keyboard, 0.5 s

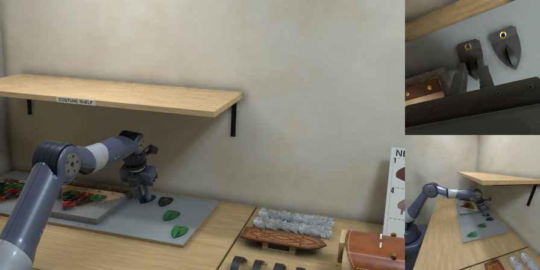R -176 653 1681, 14 91 38, 94 0 -35, 21. Base. Camera 684, 1 25 97, 100 -3 0

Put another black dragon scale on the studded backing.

> f3 e1 x21
